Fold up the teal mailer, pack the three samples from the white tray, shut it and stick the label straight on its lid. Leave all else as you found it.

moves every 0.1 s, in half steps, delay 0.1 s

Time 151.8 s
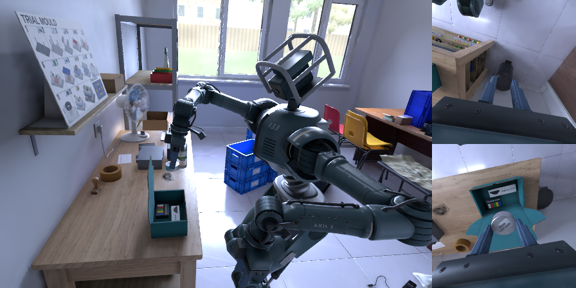C523 R465607461479598496518500402049e490554537 L525639367482598505517509402030e610580359

R499500501499500499497
R499500501500500500497
hold
hold
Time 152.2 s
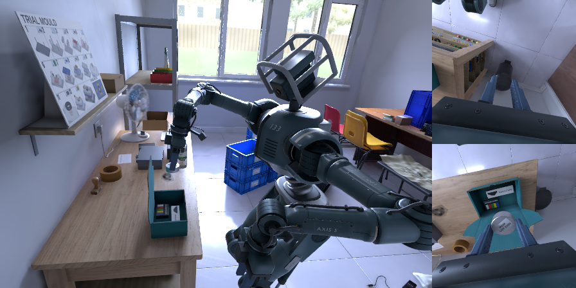C523 R465607459480598496518500402049e491554535 L526638365482598505517509402030e611580357

hold
R491540492500500500497
R481580482500500500497
R475600479500500500497
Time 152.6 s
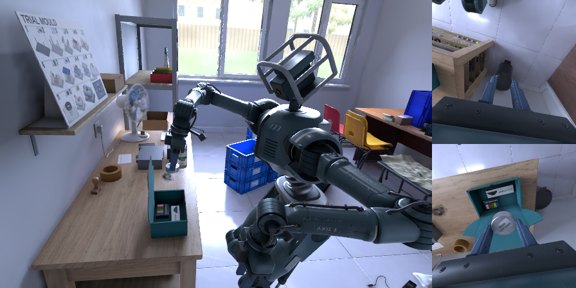C523 R465610459479598496518500402049e490555534 L526638365481598505517509402030e611580357

R475596479500500500497
R478596479
R478596479500502500500
R478596479
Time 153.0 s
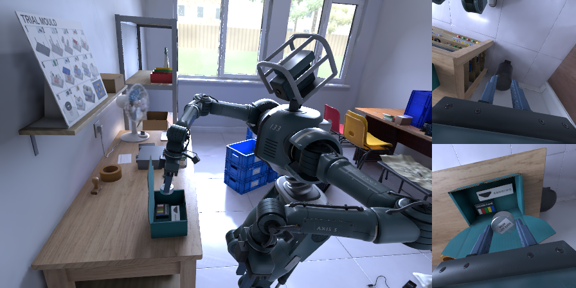C523 R460631454480598496518500402049e488567528 L526638365482598505517509402030e611580357

R481594482
R488588489
R494582494
R499578499
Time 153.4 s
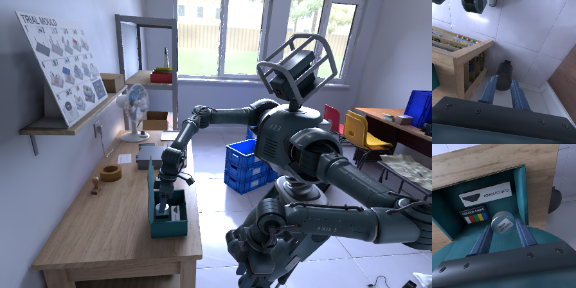C523 R456651451480598497517500401049e489579522 L526638365482598505517509402030e611580357

R501572499
R500556500
R500540500
R500520500
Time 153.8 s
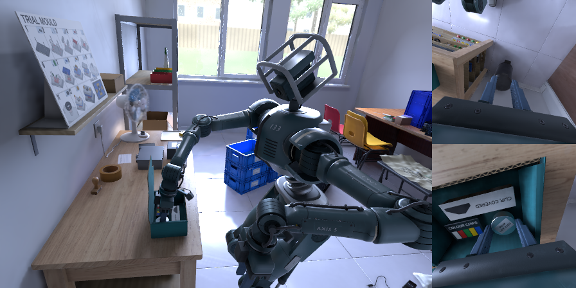C523 R455666450480598497517500401049e490588519 L526638365482598505517509402030e611580357

hold
hold
R500502500500500500512
hold
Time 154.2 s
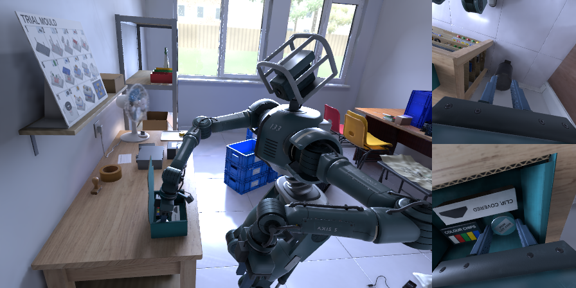C523 R455668450479598497517500401050e490589519 L526638365481598505517509402030e611580357

R500502500
hold
R500492500
R500452500
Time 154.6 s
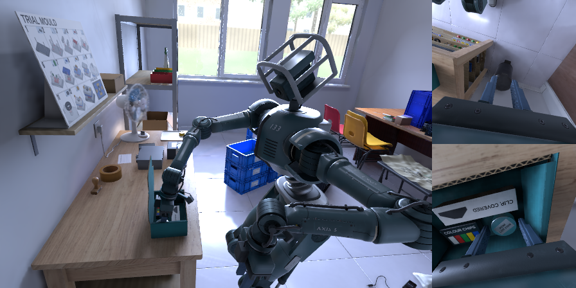C523 R455668450479598497517500401062e490589519 L526638365482598505517509402030e611580357

R500406500
R500382500
R499390501
R500432500
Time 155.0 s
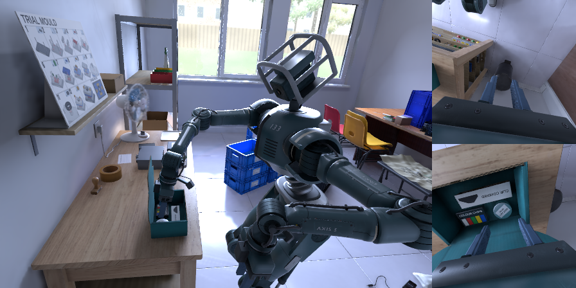C523 R455649450479598496517500401062e489580522 L526638365482598505517509402030e611580357

R500476500
hold
hold
hold
hold
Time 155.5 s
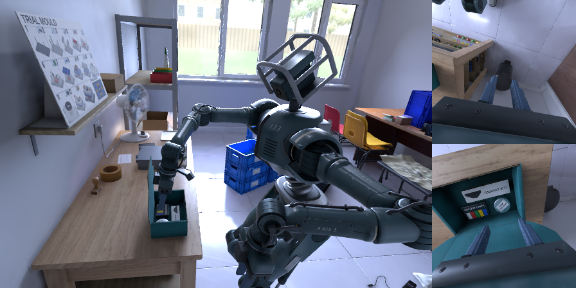C523 R455643450479598497517500401062e489575522 L526638365482598505517509402030e611580357

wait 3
R509470503499518499495 L477506536503500500496
R517438505497538494489 L455512571504502501493
R520422505496550493500e506448503 L444516588504502501500
R524426504496554493494e507452498 L444516585506502500496
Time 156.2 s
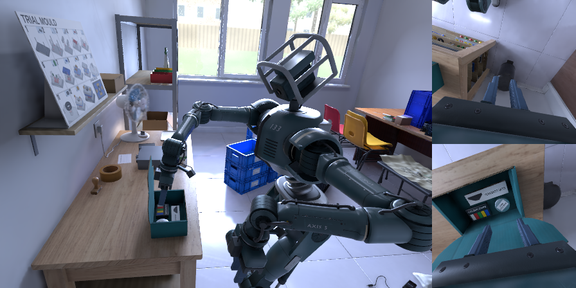C523 R457637451481598498504499400051e489572523 L521640372481598507517510402023e605580355

R527426504496558493500 L443514586507502501500
R526428505497560492495 L443514586506502503496
R520430508497560492500 L444514588506500503500
R514432511496560493496 L446514586506500500496
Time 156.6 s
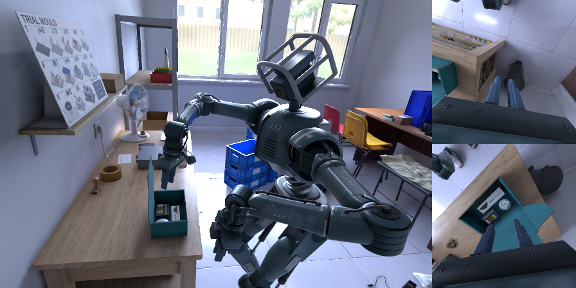C523 R463621452486599502463496407040e490562523 L509643390481597511515514402015e587581352

R501438520496560493500 L444514585506502500500
R487446529496558493500 L444516585506502503500e406506518
R470456535494558492500 L443516586506502503500
R456462541496558493500 L443514586506502503496
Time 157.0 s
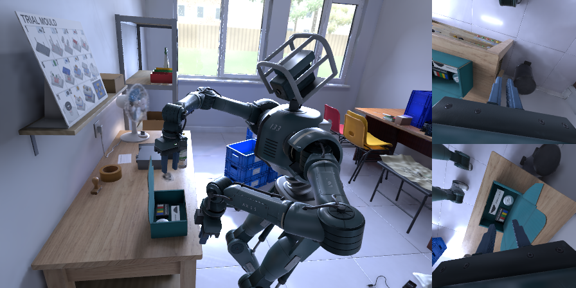C523 R464609455492600503431496428036e492556525 L499646407481597515515518403011e567583355

R443470548497556492500 L443514586507502501500
R433476550496554493500 L444514585507502501495
R425484542497546494500 L443514586506502503500
R426492529498534496500 L448514581504502501500e425508550
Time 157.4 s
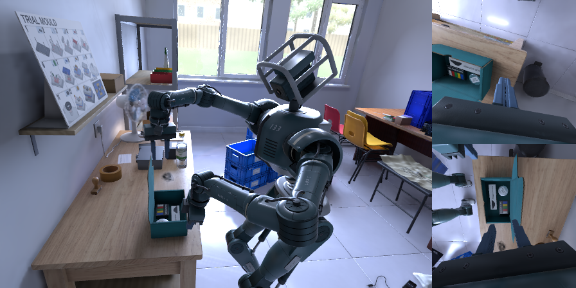C523 R452601465499600501406500467036e491555528 L485650427480596520513523404000e548586362

R455498513499518499500 L469510550
L489502517501500501500
R500498500501500501500
hold
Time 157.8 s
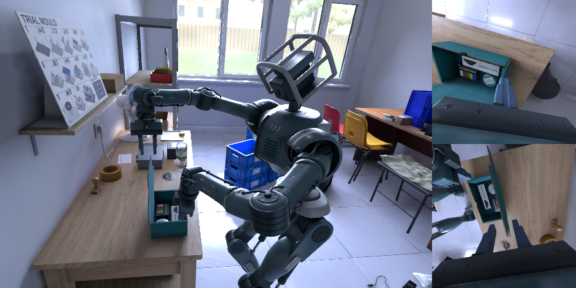C523 R442600469502600500401502483036e492557524 L478652438479595522512525404000e537587369

hold
L500500500
hold
L500498500
hold
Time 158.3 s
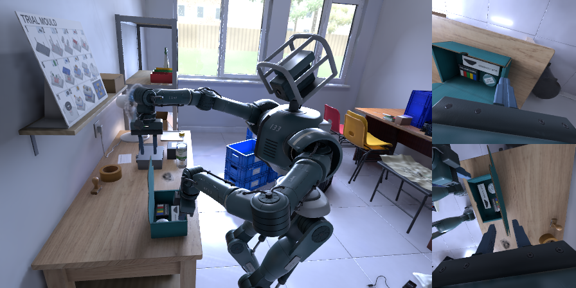C523 R442600469501600500402501483036e492557523 L478652438479595522512525404000e537587369

hold
R501498499
hold
R500500500
R500516500500500500495 L500508500
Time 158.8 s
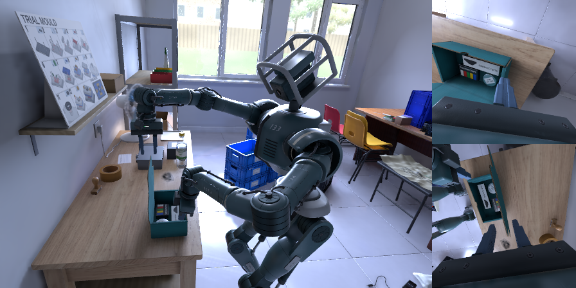C523 R442600469501600500402501483036e492557523 L478651438479595522512525404000e537587369

R501544501 L500520500
R501566501500500500495 L501530501
R503572503 L500532503
R503554503500500500495 L499526501
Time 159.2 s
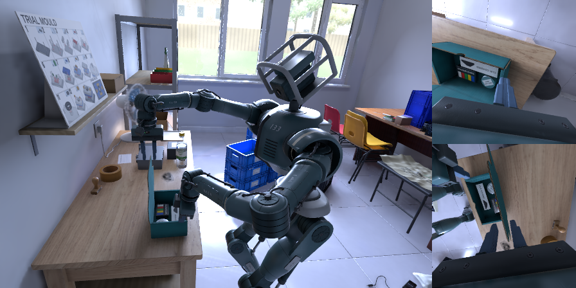C523 R443608469501600501402501483026e490561525 L478655438479595522512525404000e537589369

R501528501
R499508499499500499495
hold
R499500499500500500495
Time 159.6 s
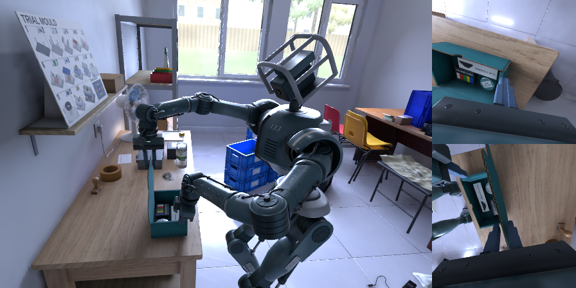C523 R443615469501600500402501483016e489564527 L478657439479595523512526404000e537590370

hold
R499500499500500500497
hold
R500500500500500500497
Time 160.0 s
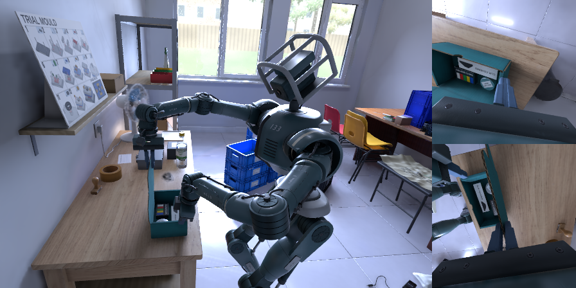C523 R443615469501600500402501483006e489564527 L478657439479595523512526404000e537590370

hold
hold
hold
R499502501499500510500
